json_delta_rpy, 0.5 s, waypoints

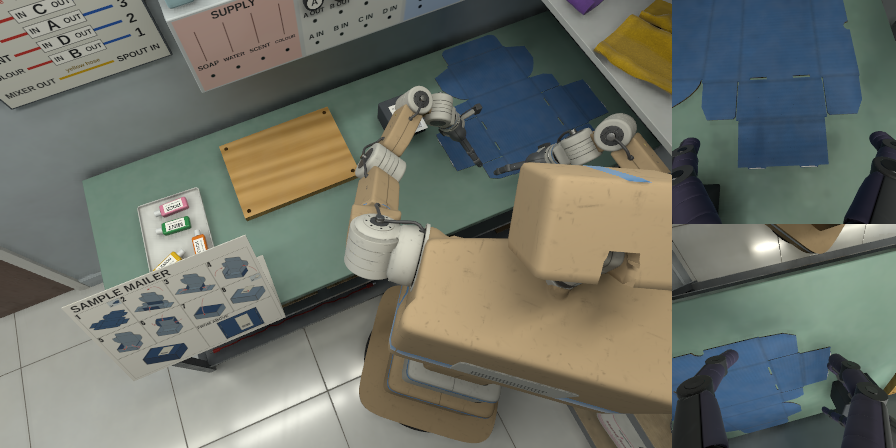R 473 -33 95, 20 30 -93, -43 88 19, 106, tips 0 -62 146, 0 61 147. L 561 124 63, 32 -41 -85, -79 -61 -1, 126, tips 0 97 130, 0 -98 132. Base. Camera -218 246 1173, 35 14 -93, 27 -96 -4

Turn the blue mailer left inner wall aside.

{"right": {"position": {"x": 0.0, "y": 0.0, "z": -0.1}, "grip": 0.59, "thumb": {"thumb_x": 0.0, "thumb_y": 13.1, "thumb_z": -0.1}, "index": {"index_x": 0.0, "index_y": -21.3, "index_z": -0.2}}, "left": {"position": {"x": 2.2, "y": 4.4, "z": -51.7}, "rotation": {"roll": -1.4, "pitch": -0.7, "yaw": 0.4}, "thumb": {"thumb_x": 0.0, "thumb_y": -7.7, "thumb_z": 6.4}, "index": {"index_x": 0.0, "index_y": 10.0, "index_z": 5.4}}, "base": {"forward": 0.3, "left": -0.4, "turn_left": 0.0}}
